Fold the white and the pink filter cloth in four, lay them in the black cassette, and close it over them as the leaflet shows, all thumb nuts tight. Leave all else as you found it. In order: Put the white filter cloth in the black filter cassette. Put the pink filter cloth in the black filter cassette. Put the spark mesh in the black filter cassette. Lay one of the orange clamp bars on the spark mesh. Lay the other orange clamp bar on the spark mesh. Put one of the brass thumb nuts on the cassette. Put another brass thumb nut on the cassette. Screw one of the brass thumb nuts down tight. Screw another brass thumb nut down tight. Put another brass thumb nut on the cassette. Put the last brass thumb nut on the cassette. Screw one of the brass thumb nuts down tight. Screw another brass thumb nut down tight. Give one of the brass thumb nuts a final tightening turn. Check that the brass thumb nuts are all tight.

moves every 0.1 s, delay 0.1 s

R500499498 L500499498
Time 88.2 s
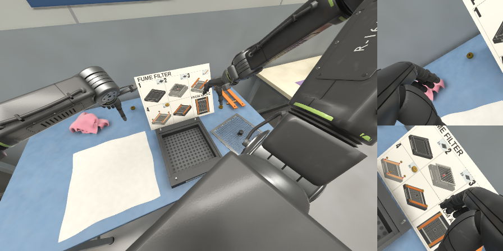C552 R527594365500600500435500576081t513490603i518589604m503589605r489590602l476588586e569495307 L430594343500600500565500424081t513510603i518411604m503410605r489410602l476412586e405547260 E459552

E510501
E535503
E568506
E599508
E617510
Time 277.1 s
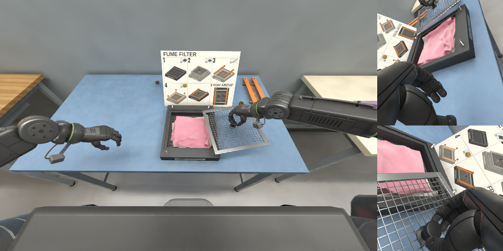C555 R550620339499600499435500576018t512524604i520556606m504553604r492536547l482535543e621552274 L425616308500600500413500451028t513481605i518441605m504441605r490441602l477439591e370559234 E500555

R423498506501509502500t502517494i498488496
R424498506501509502500m501494498e453508554
R426499506500508502500
R430500505500508502500
R440503504
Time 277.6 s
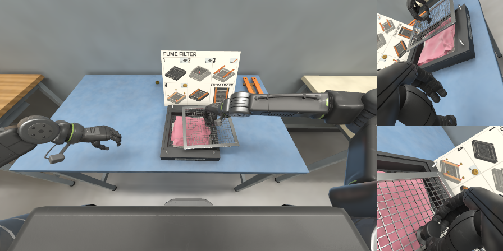C555 R518620342497600499445499584018t512524604i520556606m505553604r492536547l482535543e601556299 L425616308500600500413500451028t513481605i518441605m504441605r490441602l477439591e370559233 E500555

R454507502501504501500
R468511502
R478513501
R485512501
R491509500
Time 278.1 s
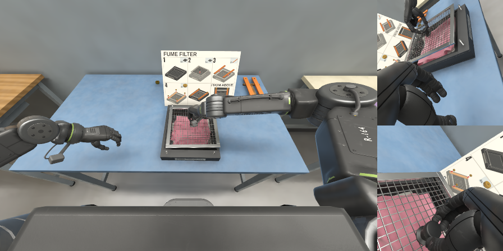C555 R504625344496600500448498585018t512524604i520556606m505553604r492536547l482535543e589561306 L425616308500600500413500451028t513481605i518441605m504441605r490441602l477439591e371559233 E500555

R495505499
R499503499
R500502499
R501501499e498499501
R501501499e498499501
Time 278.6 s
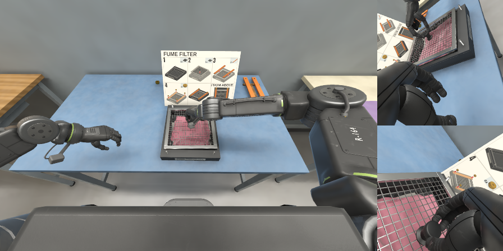C555 R503627344496600500448498585018t512524604i520556606m505553604r492536547l482535543e588562307 L425616308500600500413500451028t513481605i518441605m504441605r490441602l477439591e371559233 E500555

Re498498501
hold
hold
hold
Rt503518494i499488497m499493497
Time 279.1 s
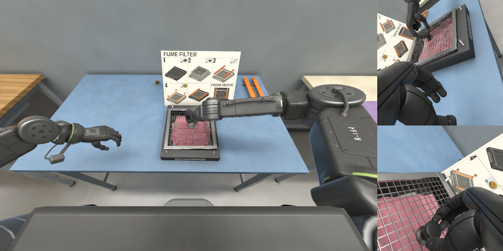C555 R503627344496600500448498585018t512524604i520556606m505553604r492536547l482535543e588562307 L425616308500600500413500451028t513481605i518441605m504441605r490441602l477439591e371559233 E500555

hold
hold
R502498498
Rt502516495i498489497m500495497
Rt502514496i498490497m501496498
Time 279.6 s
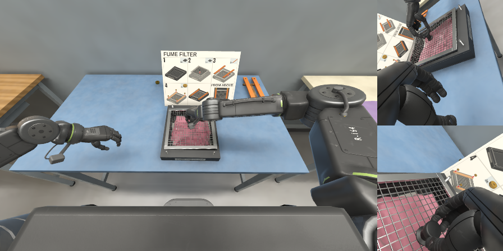C555 R503627344496600500448498585017t513524604i520556606m504552604r492536547l482535543e588562307 L425616308500600500413500451028t513481605i518441605m504441605r490441602l477439591e371559233 E500555

hold
hold
R501499499499500501500
R502500500
R502500500498501502500
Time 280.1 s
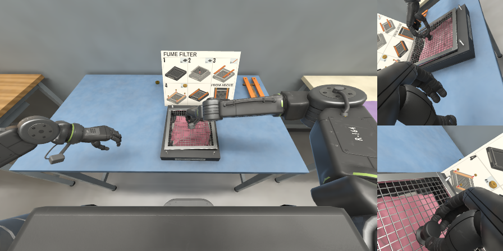C555 R503628344496600499448498585018t513524604i520556606m505553604r492536547l482535543e588562307 L425616308500600500413500451028t513481605i518441605m504441605r490441602l477439591e371559233 E500555

R502500501498501502500
R502500501498501502500
R502501501498500502500
hold
hold
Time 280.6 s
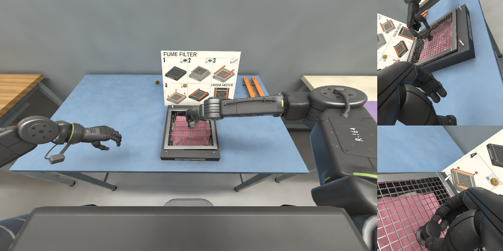C555 R503628344493600497449500586018t513524604i520556606m505553604r492536547l482535543e589563306 L425616308500600500413500451028t513481605i518441605m504441605r490441602l477439591e371559233 E500555

hold
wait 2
R501499499499501501500
hold
hold
R501499499
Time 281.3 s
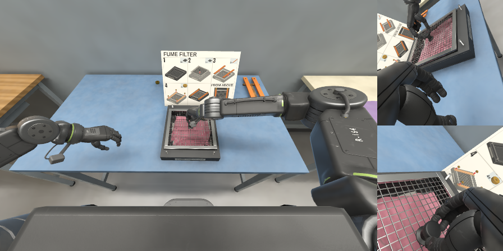C555 R504629344493600495449500586018t513524604i520556606m505553604r492536547l482535543e589563306 L425616308500600500413500451028t513481605i518441605m504441605r490441602l477439591e371559233 E500555

R501499500
hold
R501499499
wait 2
R501499499
hold
R501500499
R500501499
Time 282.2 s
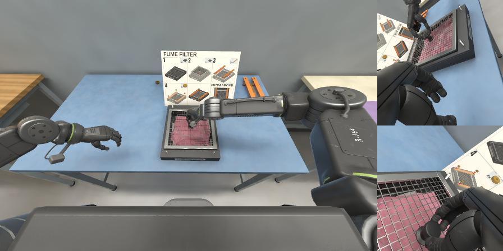C555 R504629345492600495449500586018t513524604i520556606m505553604r492536547l482535543e589563306 L425616308500600500413500451028t513481605i518441605m504441605r490441602l477439591e371559233 E500555

R501502499
R501503498
R501504498
R501504499
hold
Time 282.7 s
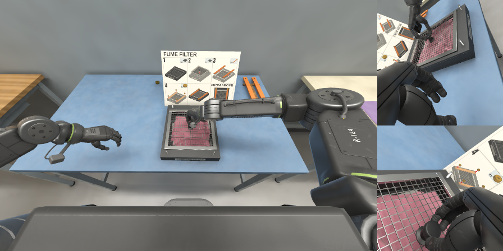C555 R503631344492600495449500586018t513524604i520556606m505553604r492536547l482535543e589564306 L425616308500600500413500451028t513481605i518441605m504441605r490441602l477439591e371559233 E500555

hold
R501499499
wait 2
R501499499t501507498i499495499m500498499
R501500499t499500500i500499500m500499500
Rt500499500i500501500m500501500
Rt500499500i500502500m500502500
Rt500498500i500502500m500503500
Rt500497500i500503500m500503500
Rt500492500i500507500m500509501r500500502l500500502
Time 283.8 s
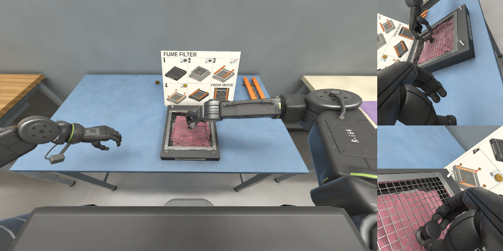C555 R503632345492600495449500586023t513521605i520558606m505555604r492536547l482535543e588565306 L425616308500600500413500451028t513481605i518441605m504441605r490441602l477439591e371559233 E500555

Rt500489500i500510499m500512501r500499503l500499503
Rr500498506l500499505
Rt500495500m500506500l500499504
Ri499501500r500500503
Rr500500502
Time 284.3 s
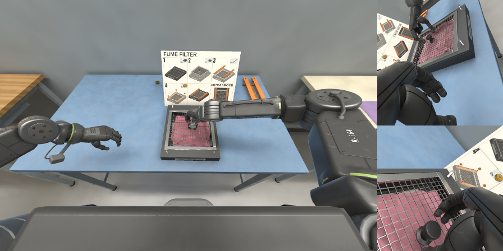C555 R503632345492600495449500586045t513510605i520569605m505567605r492534552l482534547e588565306 L425616308500600500413500451028t513481605i518441605m504441605r490441602l477439591e371559233 E500555

R501498499r500500502l500500501
R501496499
R502489499
R503478499r500500501l501499501 L502499499
R510471501500496500500 L505499500
R522470503502489499500e520473491 L511500501500502500500
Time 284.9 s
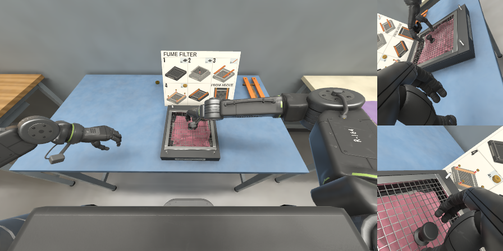C555 R504628345492600495449500586046t513510605i520569605m505568605r492534555l482533550e590562306 L425616308500600500413500451028t513481605i518441605m504441605r490441602l477439591e371559234 E500555

R540477506503479498500 L518501502500503500500
R557487509505470497500 L526502503500505500500
R569494512506464497500 L531502504500506500500
R576498514507461497500 L534502505500506500500
R578500516507460497500 L535502505500507500500
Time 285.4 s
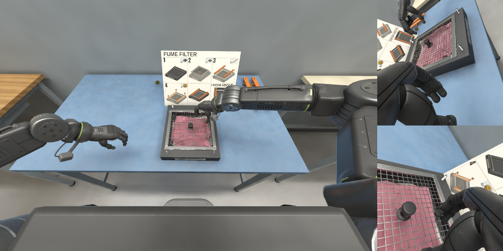C555 R519621347497600498427500568046t513510605i519569605m505568605r492534556l482532550e601553299 L432617309500600500411500455028t513481605i518441605m504441605r490441602l477439591e370557240 E500555

R579501516508460497500 L535502505500507500500
R578501515507459497500 L535503505500507500500
R579502514507458497500 L534503505500506500500
R566501511506464498500 L529502504500505500500
R543500506e501507498 L519501502
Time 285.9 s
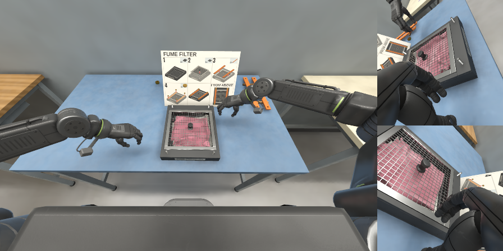C555 R550622354502600507402500521046t513510605i519569605m505568605r492534556l482532550e611558289 L445618311499600499407499463028t513481605i518441605m504441605r490441602l477439591e371554255 E500555

R521500502502488500500e499501501
hold
hold
hold
hold
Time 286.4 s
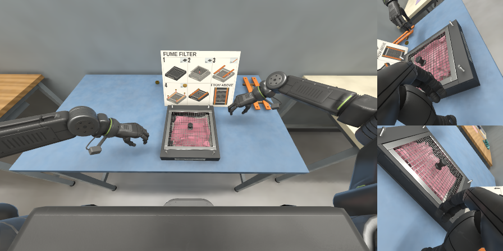C555 R560622356500599510400500501046t513510605i519569605m505568605r492534556l482532550e611559288 L450618312500600499406499466028t513481605i518441605m504441605r490441602l477439591e373554261 E500555

hold
hold
hold
R499499499
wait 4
Lt500503500i500496501m500499500r500501499
Lt500512501i501486502m500491501r500510494l501505499
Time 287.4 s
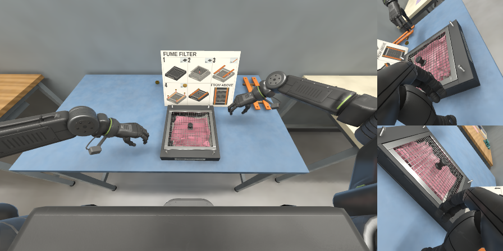C555 R560622356500599510400500501046t513510605i519569605m505568605r492534556l482532550e611559288 L449618312500600499406500466028t513481605i518441605m504441605r490441602l477439591e373553260 E500555

Lt500522501i502478501m501480502r501522480l504519491
Lt500525499i502478499m501474500r502524463l505527476
Lt500519498i501484497m501479499r501515464l504521465
Lm501488498r500504476l501509470
Lt500504499r500499490l500500484
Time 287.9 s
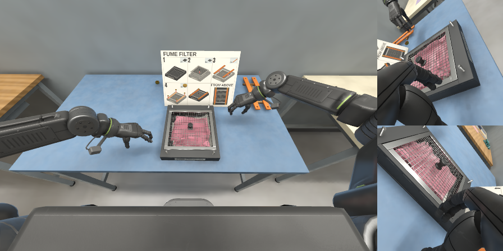C555 R560622356500599510400500501046t513510605i519569605m505568605r492534556l482532550e611559288 L449618312500600499406500466081t513508604i520413605m505413606r491467563l482468562e373553260 E500555

Lr500499497l500500494
Lr500499498l501500497
Lr501500498l500500498
Ll500500499 B505496500
B514489500
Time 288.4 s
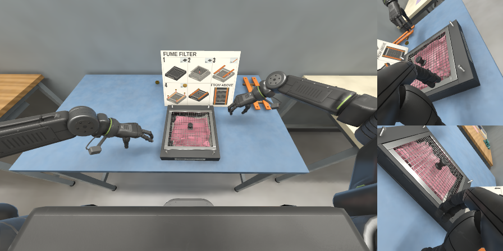C555 R560622356500599510400500501046t513510605i519569605m505568605r492534556l482532550e611559288 L450618312500600499406500466081t513510603i520411604m505410605r492466556l482467550e373554260 E500555

R501501501 B524480500
B532473500
B539467500
B545462500
B549459501
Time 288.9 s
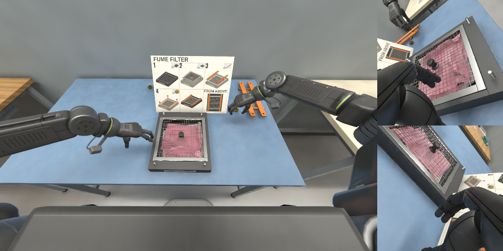C555 R560622356500599510400500501046t513510605i519569605m505568605r492534556l482532550e611559289 L450618312500600499406500466081t513510603i520411604m505410605r492467555l482467550e373553261 E500555

B550459501
B548460500
B545462500
B541465500
B534471500
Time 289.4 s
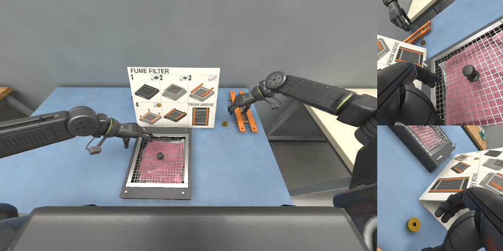C555 R560622355500599510400500501046t513510605i519569605m505568605r492534556l482532550e611559287 L449618312500600499406499466081t513510603i520411604m505410605r492467555l482467550e372553260 E500555

B526478500
B517487500
B507494500
hold
hold
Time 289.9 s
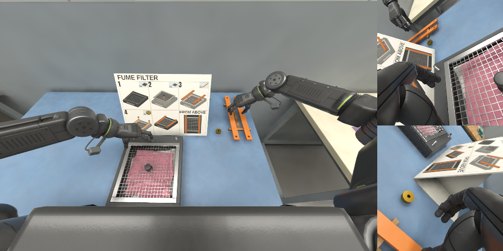C555 R560622355500599510400500500046t513510605i519569605m505568605r492534556l482532550e611559287 L449618311500600499406499466081t513510603i520411604m505410605r492467555l482467550e372554259 E500555

hold
hold
hold
hold
hold
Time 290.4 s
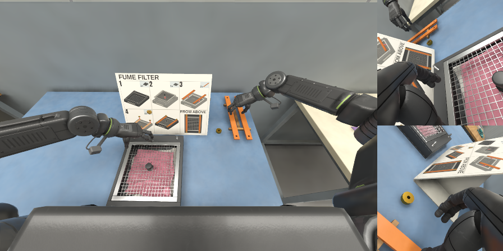C555 R560622356500600510400500501046t513510605i519569605m505568605r492534556l482532550e611559288 L449618312500600499406499466081t513510603i520411604m505410605r492467555l482467550e372553260 E500555

hold
hold
hold
R502510510
R504520521
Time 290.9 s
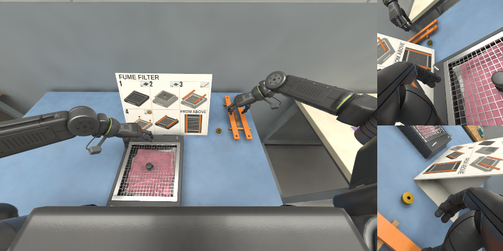C555 R560622356500599510400500501046t513510605i519569605m505568605r492534556l482532550e611559288 L449618312500600499406500466081t513510603i520411604m505410605r492467555l482467550e373553260 E500555

R504528528500501500500
R504530531
R503530529
R503528525
R502521516
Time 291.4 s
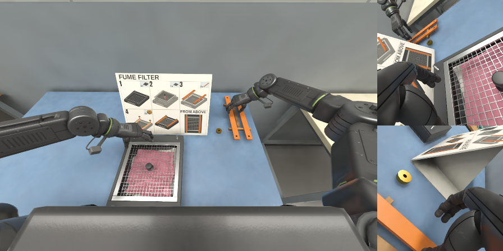C555 R562633367500600509400500501046t513510605i519569605m505568605r492534556l482532550e603566296 L449618312500600499406500466081t513510603i520411604m505410605r492467555l482467550e373553260 E500555

hold
hold
R500501500
hold
hold
R500507499501500500500
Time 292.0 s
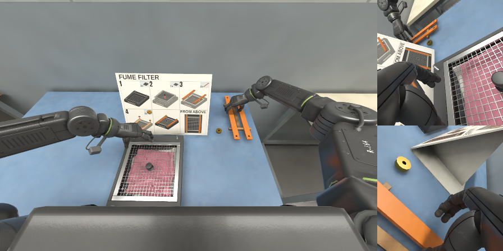C555 R562637370500600510400500501046t513510605i519569605m505568605r492534556l482532550e597569299 L449618312500600499406500466081t513510603i520411604m505410605r492467555l482467550e373554260 E500555

R500514499
R500519498
R500519499
hold
R500507499
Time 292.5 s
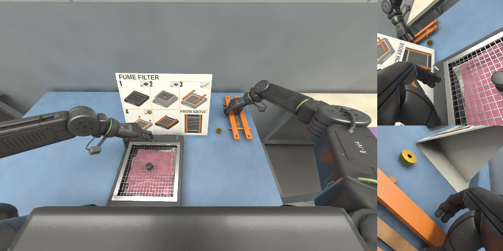C555 R562643370500599510400500501046t513510605i519569605m505568605r492534556l482532550e595573300 L449618312500600499406500466081t513510603i520411604m505410605r492467555l482467550e373554260 E500555

hold
hold
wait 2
Rt500506500i500495500m500495500
Rt500511500i500489500m500489500
Rt500512500i500488500m500488500
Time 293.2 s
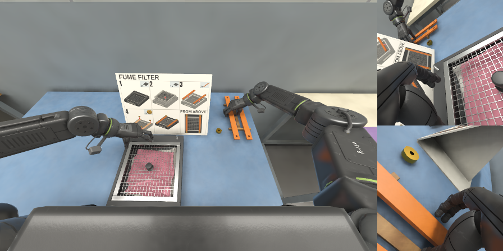C555 R562644370500599511400500501041t513513605i519566605m505566605r492534556l482532550e595574300 L449618312500600499406500466081t513510603i520411604m505410605r492467555l482467550e373554260 E500555

Rt500504499i500498499m500498499
Rt501517495i499492498m500492497r500500498l500501499
Rt503531488i499485495m499486494l500500498
Rt505538481i498479493m499481492r500500497
Rl501500498
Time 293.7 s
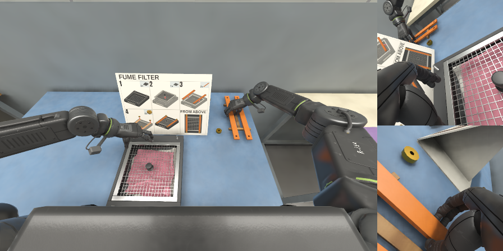C555 R562644370500599511400500501023t513522604i519558605m505558604r492534554l482533549e595574300 L449618312500600499406500466081t513510603i520411604m505410605r492467555l482467550e373554260 E500555

Rt505537481i497480493m499481492r500500498l501500498
Rr500500498
Ri498479493r500500498l500500498
Rt504535482i500480493m501482492r500500498
Rt503532485i500481494m501483493r500500498l500500498
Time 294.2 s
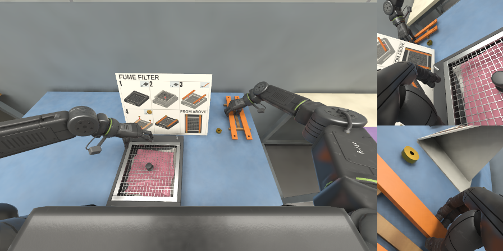C555 R562644370500599511400500501022t513523604i519558605m504557604r492534551l482533545e595574300 L449618312500600499406500466081t513510603i520411604m505410605r492467555l482467550e373554260 E500555

Rt502530487i499483494m500485494r500500498
Rt501527489i498485495m499486495r500501498l500501499
R500492497t501523491i498487496m500488496l500501499e502493502 Lt500495501i500505501m500506500
R500479496t501522492 Lt500489501i500511501m500511500
R499466487t501521493i499488497m500489496r499501499l500501499 Lt500489501i500513501m500512500
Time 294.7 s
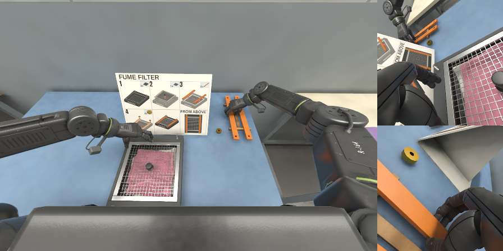C555 R562643370500599511400500501022t513523604i520558605m506558605r492534548l482534544e595573300 L449618312500600499406500466081t513508604i519415605m505414605r492467555l482467550e373554260 E500555

R498458474t501522492 Lt500488500i500511500m500512500
R497456458t502524491i499487496m499488495 Lt500489500i500510500m500511500
R495458443e544472461 L500499500t500495500i500501500m500502500l500500499
R492463433t503525491i498487496m499487495r500501499e543473455 L500499503t500498500i501500500m500501500l501500500
R487471426t503526490e539478452 L500499508t500499500i500499500m500501500
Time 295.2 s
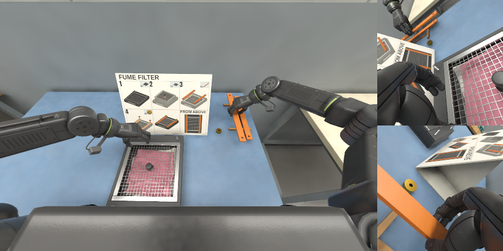C555 R560627355501599512400501502022t512522604i520557605m506558605r491535547l482535543e612561287 L449619312500600499406500466053t513492605i520428606m505427605r492467555l482467550e373553261 E500555

R483478423i498486496m499486495e532485454 L500500512t500493500i500504500m500505500r500500499l500500499
R479484422t503527490e527491455 L500500516t500499500i500500499m500502500r499500500l499500500
R478487425e522492459 L501499519501495501500t500499500m500501500l499500500
R478490431499499501500 L501499522503487502500i500502500m500501500r500500501l500500501
R479493439t503525490m499487494 L500500524506475504500i500503500m500501500
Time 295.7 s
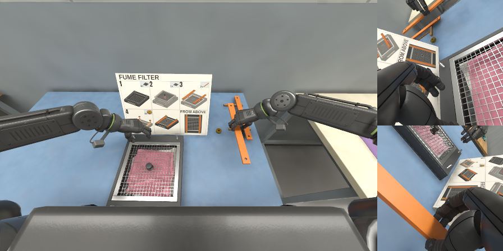C555 R554621329501599512400501502022t512522604i520557605m506557605r491536547l482535543e621557273 L450618318499600500407499464048t513490605i520429605m505431605r491467555l481467550e374553265 E500555

R480496448t503524491i498487496 L501500525508463505500
R484498461499499501500 L502499523509463504500
R489498476i499488496m499488495 L502497516507473502500
Rt503525490i499487496
Rt502526490
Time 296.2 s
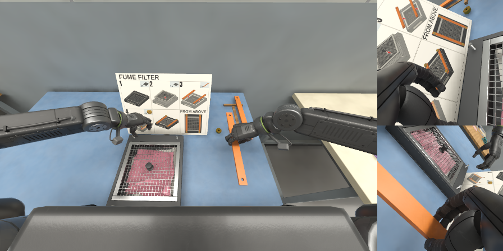C555 R547619313500599511400500501022t513522604i520557605m505557605r491536547l482535543e625556264 L450618327493600506428499431046t513490605i520432605m505431605r492467556l482467550e375553269 E500555

R499499498m500488495
hold
hold
B500500498
B498500491
